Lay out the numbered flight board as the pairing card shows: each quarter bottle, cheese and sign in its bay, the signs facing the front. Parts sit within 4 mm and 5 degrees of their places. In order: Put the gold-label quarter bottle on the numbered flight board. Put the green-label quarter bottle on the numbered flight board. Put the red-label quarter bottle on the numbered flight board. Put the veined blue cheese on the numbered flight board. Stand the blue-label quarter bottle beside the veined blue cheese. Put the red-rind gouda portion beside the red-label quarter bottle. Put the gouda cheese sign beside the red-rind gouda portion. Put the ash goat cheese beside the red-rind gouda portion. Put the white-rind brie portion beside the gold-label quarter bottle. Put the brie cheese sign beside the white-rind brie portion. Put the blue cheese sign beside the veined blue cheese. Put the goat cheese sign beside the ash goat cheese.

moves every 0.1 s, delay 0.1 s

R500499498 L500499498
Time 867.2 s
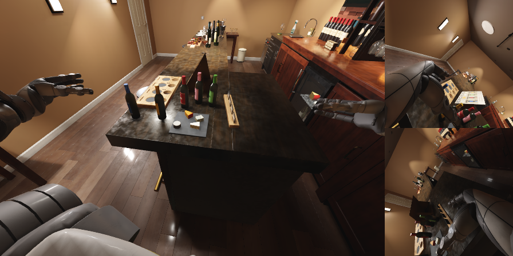C542 R590554340424517562563541566104t509490633i525612635m507613635r489613631e627605241 L411547357572513568569496428104t509510633i525388635m506387635r489387631e364603253 E529541

R500497498 L500497498
R500492499e500493500 L500492498e500493501
R500485499e499486500 L500485499e500485501
R500478498e499479500 L501478499e500479501
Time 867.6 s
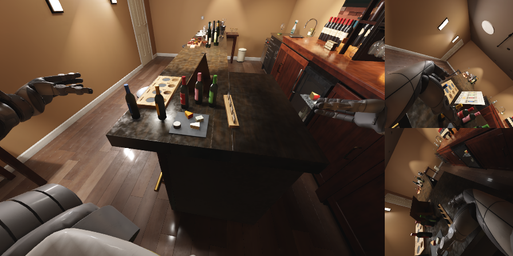C542 R590554340424517562563541566104t509490633i525612635m507613635r489613631e627604241 L411547357572513568569496428104t509510633i525388635m506387635r489387631e364603253 E529541

R501473498e501475501 L501473498e498474503
R501471498e502473502 L500471498e497473504
R500475498e501476501 L500474498e498475502
R500478498e500479500 L500477498e500478501
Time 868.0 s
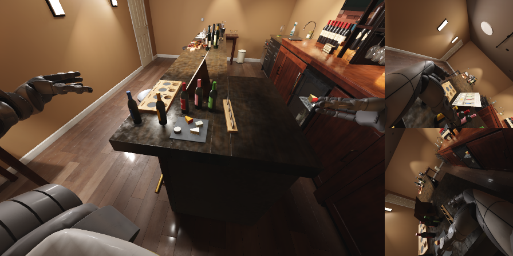C542 R590553340424517562563541566104t509490633i525612635m507613635r489613631e628605241 L412545357572513568569496428104t509510633i525388635m506387635r489387631e363603254 E529541

R500478499e499479500 L500478498e500479500
R501476499e500478501 L500476498e500478501
R500477498e500478500 L501477498e500478501
R500478498e500479500 L501477498e500478501
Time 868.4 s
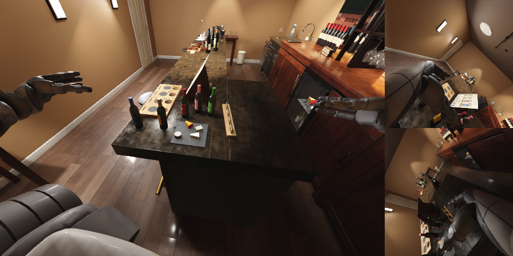C542 R590552340424517562563541566104t509490633i525612635m507613635r489613631e628603242 L411545357572513568569496428104t509510633i525388635m506387635r489387631e363602254 E529541

R500478498e500479500 L500477498e500478501
R501478498e499479500 L500477498e500478501
R501479498e499480499 L500480499e501480500
R500483498e498483498 L500484498e503483497
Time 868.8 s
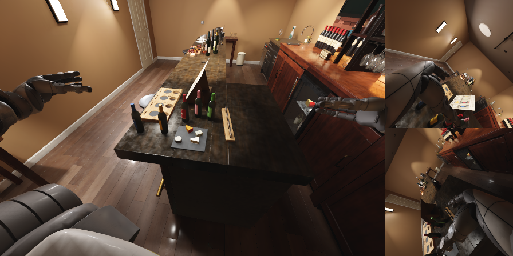C542 R591553340424517562563541566104t509490633i525612635m507613635r489613631e628605241 L411546357572513568569496428104t509510633i525388635m506387635r489387631e364603254 E529541

R500490499e498489498 L500489498e503489498
Le501496500
hold
hold
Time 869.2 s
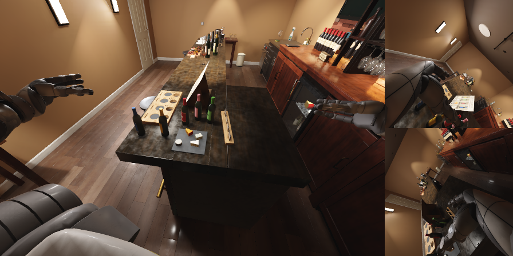C542 R590555340424517562563541566104t509490633i525612635m507613635r489613631e627605241 L411547357572513568569496428104t509510633i525388635m506387635r489387631e364604253 E529541

R500498498
hold
R495497492499497507500 L510493496500504493500
R485496483497492520500 L528484494500510481500
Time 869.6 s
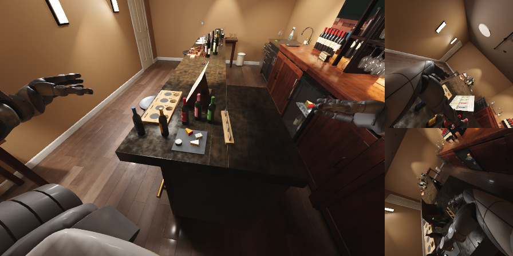C542 R590554339422515561561543567104t509490633i525612635m507613635r489613631e627605241 L413546357574511567568494427104t509510633i525388635m506387635r489387631e364604254 E529541

R479495476494489530500 L540477492499516472500
R480492473493487534500 L543474491497518468500
R483488472492486534500e478523504 L539474489495519467500
R488485471492486534500e477522505 L534474487494519467500
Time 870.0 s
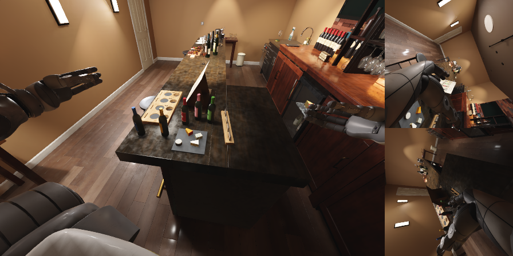C542 R581550329414483548524569568104t509490633i525612635m507613635r489613631e619614241 L429535353585479548540467415104t509510633i525388635m506387635r489387631e367608267 E529541

R493483470491487534500 L530474486492519467500
R497481470491487534500 L527475486490518468500
R502480470491486534500 L523476486488519469500
R507480472490486534500 L519477487486519470500
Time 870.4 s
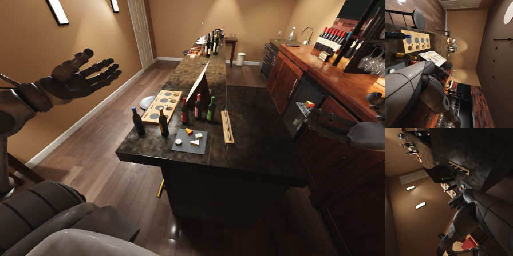C542 R580541317423448538476578558104t509490633i525612635m507613635r489613631e612621242 L440524348578446532497446416104t509510633i525388635m506387635r489387631e371611278 E529541

R512480473489486534500 L516478490485519470500
R516481475489485533500 L514479491484518471500
R520482476489485533500e483511503 L511480493483518471500e505499518
R523483477489485532500e483510503 L508481494482518472500e503498515
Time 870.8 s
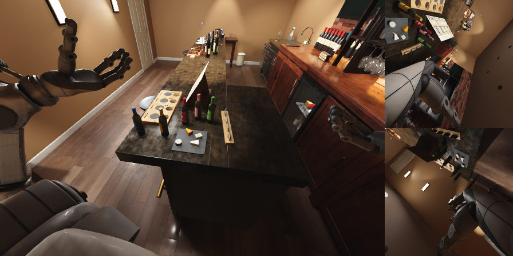C542 R587533307446423535433564537104t509490633i525612635m507613635r489613631e606626242 L445515344558424530452439436104t509510633i525388635m506387635r489387631e373611287 E529541

R525484479488485532500 L506482496482518473500e504498515
R528485481487484532500 L504483498481519474500e504498514
R530488483487483532500 L503485501480519474500e503497513
R532490485488483531500 L502486503479518474500e501496511
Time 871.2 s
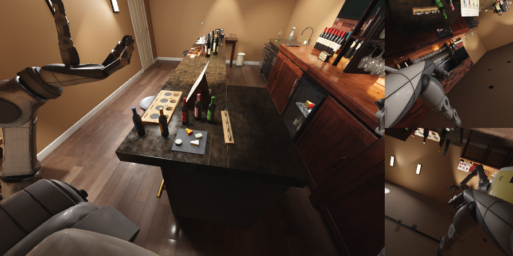C542 R601526300478413544404527506104t509490633i525612635m507613635r489613631e601629241 L446507345533416542415454474104t509510633i525388635m506387635r489387631e374610292 E529541

R534492488487483530500 L501488504479518474500e500496509
R535494490487483530500 L501489506479518475500e498494506
R535497492487482530500 L500491508478518475500e496492504
R534499494487482530500 L499492510478518476500e494490502
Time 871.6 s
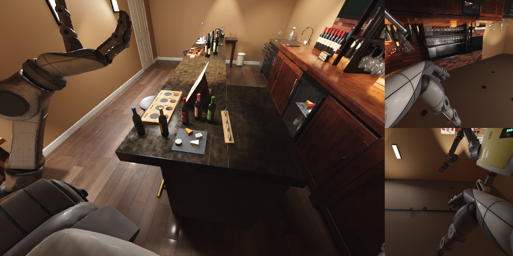C542 R614524297499417556402490483104t509490633i525612635m507613635r489613631e599632239 L446503349518421559402481504104t509510633i525388635m506387635r489387631e373607294 E529541

R533500496486481530500 L498494512477518476500e492488500
R532502498487481529500 L499495514477518476500e489484498
R531504501487480528500 L499497516477518475500
R531506503487480528500 L499499518477517476500
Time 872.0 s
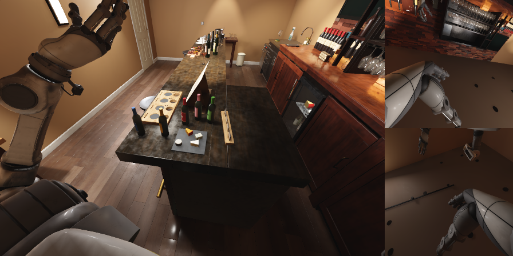C542 R627526298512432573423448464104t509490633i525612635m506613635r489613631e599634234 L445503356511440579407521530104t509510633i525388635m506387635r489387631e369601293 E529541

R529508506486480529500 L499501519477516476500
R527510507486481529500 L500503520476516476500
R525511509486481528500 L500505522476516475500
R523512510486481528500 L500507524476515475500
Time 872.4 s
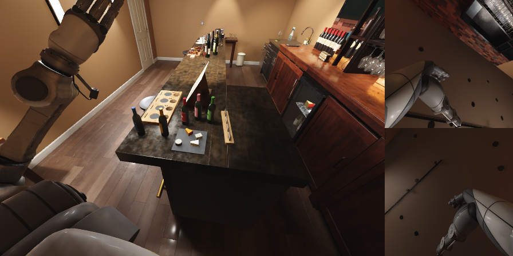C542 R639531302511454588461417461104t509490633i525612635m506613635r489613631e601634227 L444505366515465592430562535104t509510633i525388635m506387635r489387631e364592293 E529541

R522514513485481529500 L501509525476515475500
R519515514485482529500 L502511526476514475500e499490510
R517516515485483529500 L503513527476513475500e500490511
R515516515484484529500 L504515528475513475500
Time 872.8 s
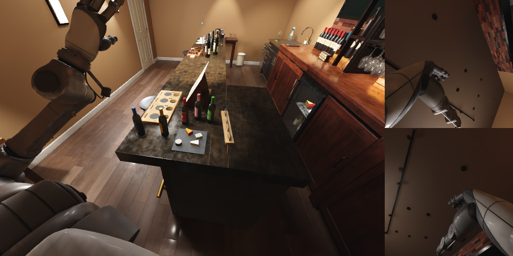C542 R646538309501476597508403476104t509490633i525612635m506613635r489613631e607632217 L445511378527491596464591519104t509510633i525388635m506387635r489387631e363589296 E529541

R513518515484485530500 L505517528475512475500
R511520516483486530500 L506520529475511475500
R510522516482489530500 L508524529474510475500
R509522515482491530500 L510527530473509475500e507496517
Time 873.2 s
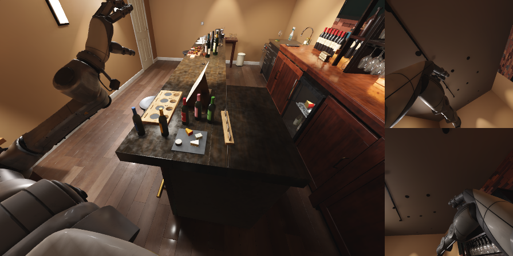C542 R650547316486496599550413503104t509490633i525612635m506613635r489613631e617625205 L448521391544512589500599486104t509510633i525388635m506387635r489387631e366589302 E529541

R508523512482494529500 L512529529473508475500e508495519
R508523510482497528500 L514532529473506475500
R508523507482500526500 L516536529472505476500
R509522504482503525500e520471485 L519538528471504477500e515501523
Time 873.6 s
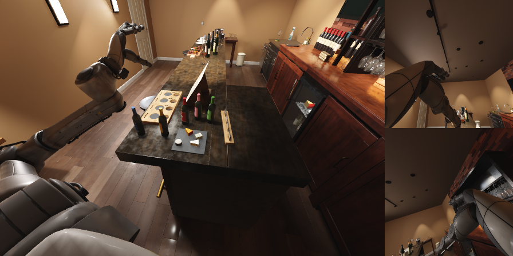C542 R654557321478513597579444525104t509490633i525612635m506613635r489613631e625615196 L455535404560526576530580449104t509510633i525388635m506387635r489387631e370589310 E529541

R510521500483506523500e517474489 L522540525471503478500e516501523
R511519496484509521500e514479494 L524542522472502479500e519504524
R513517491485512520500e512484499 L526543519472500481500
R514514488486515518500e510486502 L528543516472500483500
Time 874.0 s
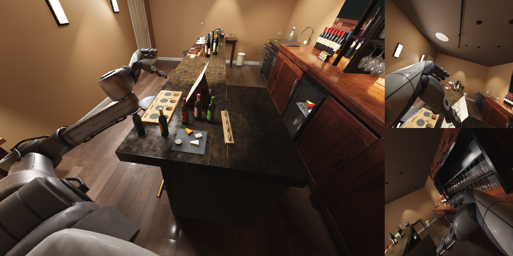C542 R659566320483528595594477524104t509490633i525612635m506613635r489613631e631607193 L465553413571534561547541422104t509510633i525388635m506387635r489387631e377591319 E529541

R515511484488517516500e508488504 L530542513473499486500
R516509479489519513500e507490506 L531543510474498488500
R513505481492516509500e506492506 L526533505480498491500
R507501489496509504500 L514516501490499496500
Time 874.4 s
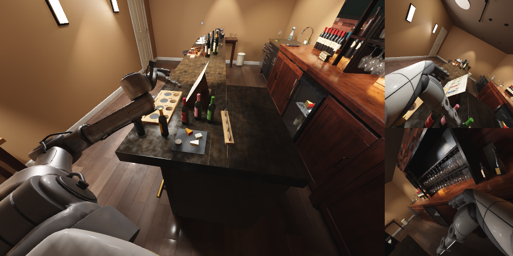C542 R665571313499539592600499502104t509490633i525612635m506613635r489613631e633603193 L477570417577540550553503415104t509510633i525388635m506387635r489387631e387595327 E529541

R502499496
hold
L498498498500500500500
hold
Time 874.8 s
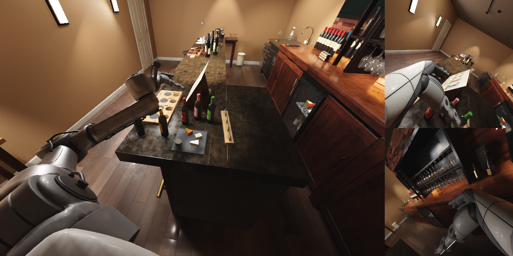C542 R666571312501540592600499499104t509490633i525612635m506613635r489613631e634603194 L478572417577541549553500415104t509510633i525388635m506387635r489387631e388595328 E529541

hold
Lr500502500
Lr499521500
Li501500500r499555485
